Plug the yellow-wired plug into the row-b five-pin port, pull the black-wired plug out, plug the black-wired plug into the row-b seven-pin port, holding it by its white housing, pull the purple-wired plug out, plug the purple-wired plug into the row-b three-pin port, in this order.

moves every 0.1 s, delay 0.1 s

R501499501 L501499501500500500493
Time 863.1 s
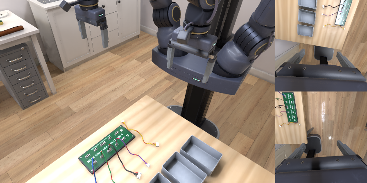C542 R458588421500600500422500562110e496511487 L537588369501600500422500562110e608507396

L497503501499505501500
L491509502498512502500
L484516504497519503500
L479521505497524504500
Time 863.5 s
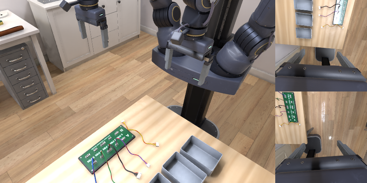C542 R458588421500600500422500562110e496511487 L534590370499600498430500571108e606508395

L476524505496528506493
L475524505496529507500
L476523505497529507493
L476524505498529506500
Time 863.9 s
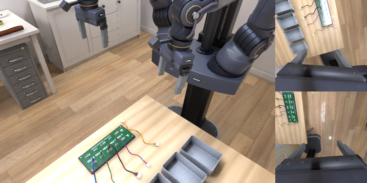C542 R458588421500600500422500562110e496511487 L524601372489599496464500593090e601510392

L475524505499529507493
L475523505499529507500
L476523505500529507493
L476524505501529507500
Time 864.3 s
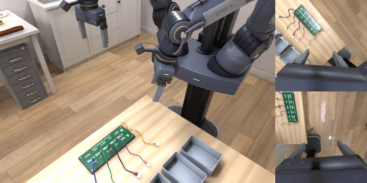C542 R458588421500600500422500562110e497511487 L513611374479598502507500600076e594515385

L476524504501528507493
L475525504502529507500
L474527505503529507493
L473530505503529506500
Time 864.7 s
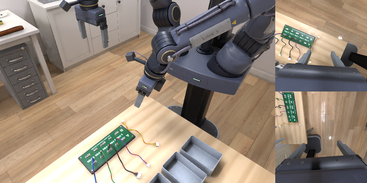C542 R458588421500600500422500562110e497511487 L502622376474595515548499587062e586526374

L472536506503527505493
L472541506504524505500
L476540505503519504493
L481536504502513503500
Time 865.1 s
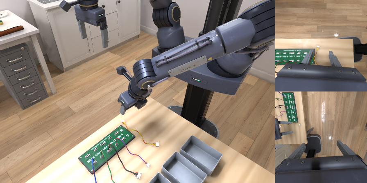C542 R458588421500600500422500562110e497511487 L489639378476592531578499563048e575546364

L488527503501507502493
L492520502500504501500
L496511501500501500493
L499504501500500500500
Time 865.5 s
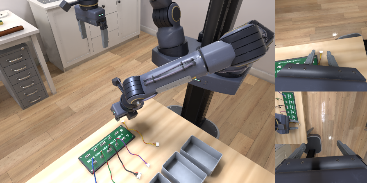C542 R458588421500600500422500562110e497511487 L484650379478591534584500554034e567559362

L501500500500500500493
L501499500
L501499501500500500495
L501499501
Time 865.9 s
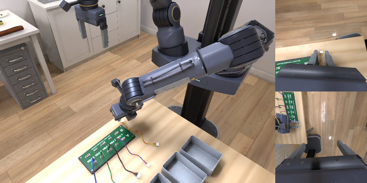C542 R458588421500600500422500563110e497511487 L484650379478591535584500554021e566561362

hold
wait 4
L502498501
hold
hold
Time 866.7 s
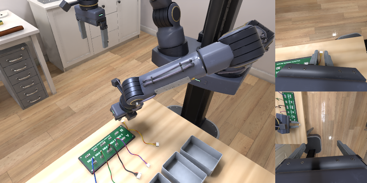C542 R458588421500600500422500562110e497511487 L484650380478591535584500554021e566560362

L501500500501500501500
L501501502506501505500
L502502503512503509500
L502504502516502511500
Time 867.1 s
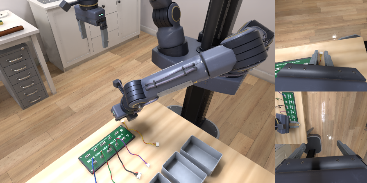C542 R458588421500600500422500562110e497511487 L484651380475588540585500553021e568562360

L501506500517501511500
L501507500513500509500
L501507500509500506500
L501506500505500503500
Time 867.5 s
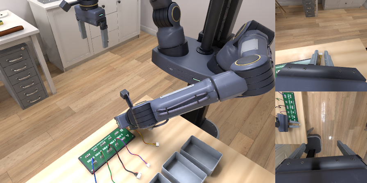C542 R458588421500600500422500562110e497511487 L484653380464573558585501552021e576576352

L501506500
L501505501
L501505501
hold
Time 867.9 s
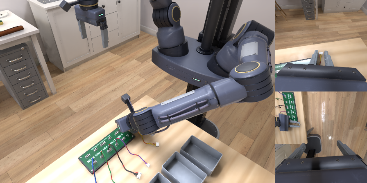C542 R458588421500600500422500562110e497511487 L484656380463571560586500552021e577581351

hold
R501500500
hold
hold
hold
L501501500499500500493
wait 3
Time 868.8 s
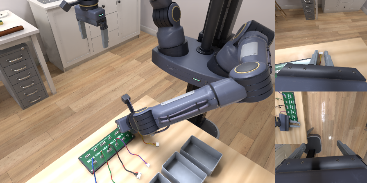C542 R458588421500600500422500562110e497511487 L484656380463571560586500552021e577581351

L500501499500499500493
L500501499500500500494
hold
hold
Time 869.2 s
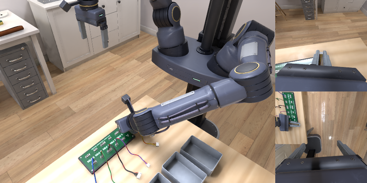C542 R458588421500600500422500563110e496511487 L484656380463570561586500552012e577581351

L500501500499499500495
hold
hold
L502492499502497498500
L502483497505492494500
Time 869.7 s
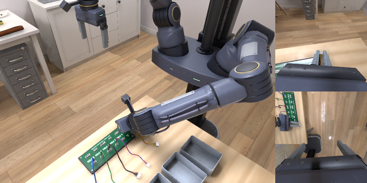C542 R458588421500600500422500562110e496511487 L484656380463571561585500552012e577581351

L502476495510485488500
L502476494514479483500
L501480492518473479500
L500487492520470476500
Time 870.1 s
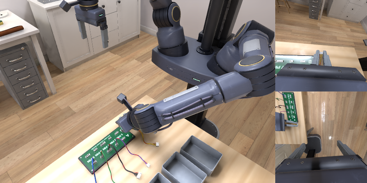C542 R458588421500600500422500562110e497511487 L485648378462569562571479568012e578575351

L498492491521468475500
L498495491521468475500
L498498491521468475500
L498499491521468475500
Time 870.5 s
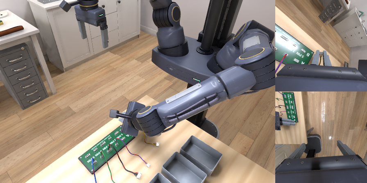C542 R458588421500600500422500562110e497511487 L484644374457565563520439577012e578570352

L498500492521468475500
L498500492521467475500
L499500492521468475500
L499499492521468475500
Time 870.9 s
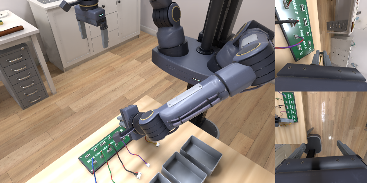C542 R458588421500600500422500562110e497511487 L483644370452563561461422549012e576567354

L498499491521468475500
L498500492521468475500
L498501492521468475500
L499502492521468475500
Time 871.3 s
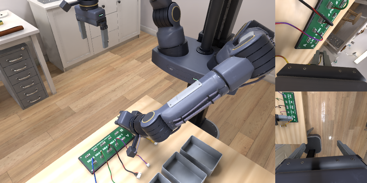C542 R458588421500600500422500562110e497511487 L481644367448564556421438498012e574563356

L499503493519470477500
L499505494518472478500
L499507496515477482500
L499510498512481486500
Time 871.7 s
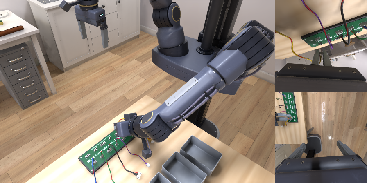C542 R458588421500600500422500562110e497511487 L481646363447568551418476448012e570560360

L500511499509486489500
L501510500506491493500
L501505501503496497500
hold
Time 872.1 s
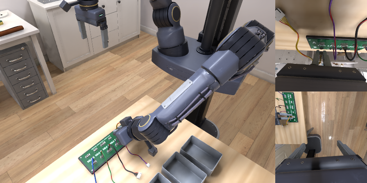C542 R458588421500600500422500562110e497511487 L480651363448570550429498429012e566562362

hold
L501499500500500500500
hold
hold
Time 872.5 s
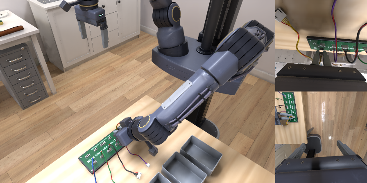C542 R458588421500600500422500562110e497511487 L480651362448570550430499428012e566562362

hold
hold
hold
hold
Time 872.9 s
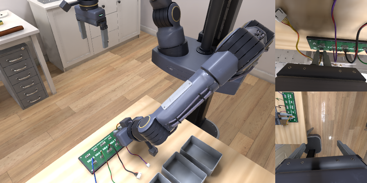C542 R458588421500600500422500562110e497511487 L480651362448570550430499428012e566562362

hold
hold
hold
hold
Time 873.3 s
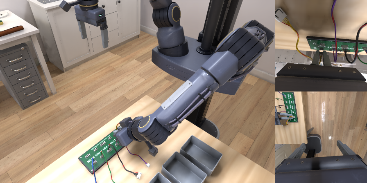C542 R458588421500600500422500562110e497511487 L480651362448570550430499428012e566562362

hold
hold
hold
hold
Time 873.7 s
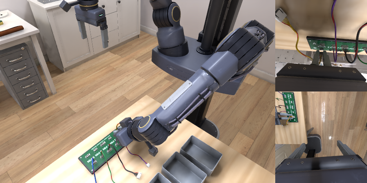C542 R458588421500600500422500562110e497511487 L480651362448570550430499428012e566562362

hold
hold
hold
hold
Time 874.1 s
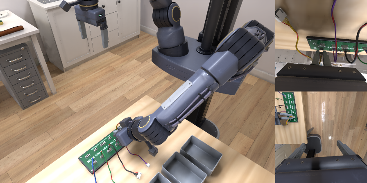C542 R458588421500600500422500562110e497511487 L480651362448570550430499428012e566562362

hold
hold
hold
hold
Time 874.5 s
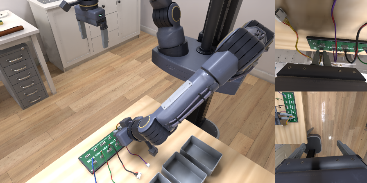C542 R458588421500600500422500562110e497511487 L480651362448570550430499428012e566562362

hold
hold
hold
hold
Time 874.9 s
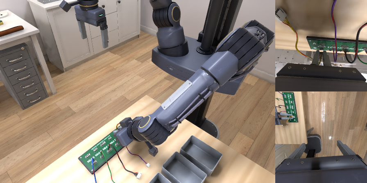C542 R458588421500600500422500562110e497511487 L480651362448570550430499428012e566562362

hold
hold
hold
hold
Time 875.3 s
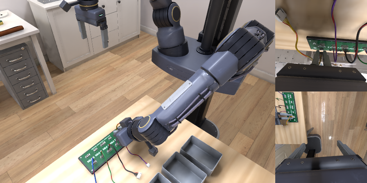C542 R458588421500600500422500562110e497511487 L480651362448570550430499428012e566562362

L501501501501505499500
L500503501502510498500
L500504501502508498500
L501503501
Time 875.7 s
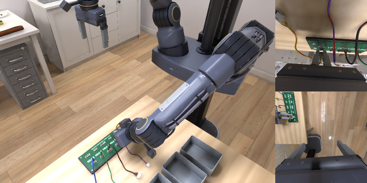C542 R458588421500600500422500562110e497511487 L480652363453570554425502434012e564566362

L501502502
L502503501
L502504501498500498500
L503504502497499497500
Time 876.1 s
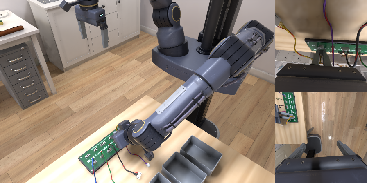C542 R458588421500600500422500562110e497511487 L480653363455569556424503435012e563568362

L502505501496499496500
L501506500496499496500
L502506501496499496500
L503507502496499496500
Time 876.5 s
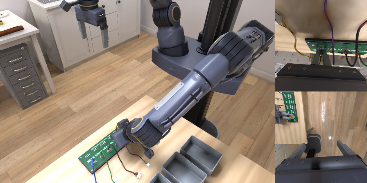C542 R458588421500600500422500562110e496511487 L480653363457573553425503434012e562566364

L504507502
hold
L504507502499500498500
hold
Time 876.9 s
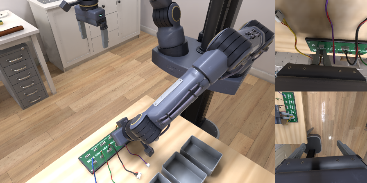C542 R458588421500600500422500563110e496511487 L480653363458576550426502433012e561564365

L503507502500501498500
L502505502502504499500
L502503501504507501500
L502503502504506501500
L502504502502503501500
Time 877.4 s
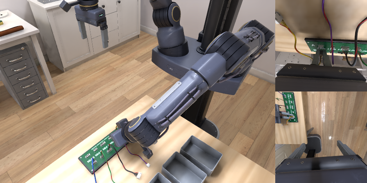C542 R458588421500600500422500562110e496511487 L480653363460574554422504437012e560568364

L502505501499500499500
L502506500497499497500
L502506501496498496500
L503507502496498497500
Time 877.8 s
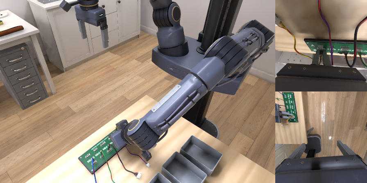C542 R458588421500600500422500562110e497511487 L480653363461573556421504439012e560569365

L504506502497499498500
hold
hold
L503505501494498494500
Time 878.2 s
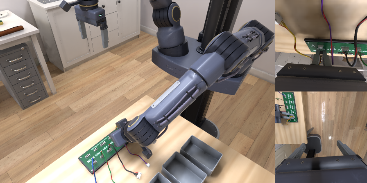C542 R458588421500600500422500562110e496511487 L480654363461576552423503437012e560567365

L503505501488496489500
L503506500484494486500
L503507500481493485500
L504508501479495483500
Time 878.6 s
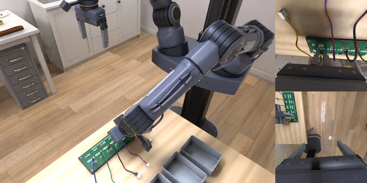C542 R458588421500600500422500563110e496511487 L480654362468586539426503432012e556560372

L505508501478497480500
L505508501479499479500
L504508500483499481500
hold
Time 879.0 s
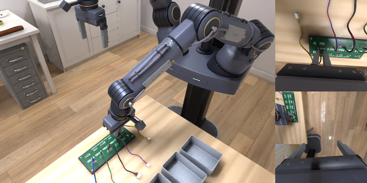C542 R458588421500600500422500562110e496511487 L480654362490599508430499428012e544555391

L503508501499500499500
L503508501502500502500
hold
hold
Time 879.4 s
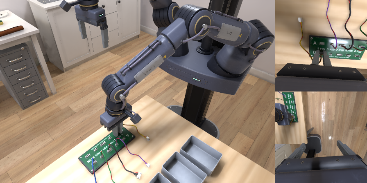C542 R458588421500600500422500562110e496511487 L480654362497600502431499428012e542557395

hold
L502503501
L501499501
L501498500
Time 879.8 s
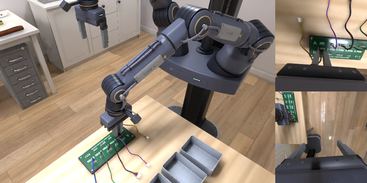C542 R458588421500600500422500563110e496511487 L480654362497600502431499428012e542557395

hold
hold
hold
hold
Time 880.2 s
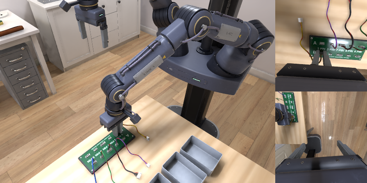C542 R458588421500600500422500562110e497511487 L480654362498600502431500428012e542557395

L501499500500500500511
L501500500
hold
hold
hold
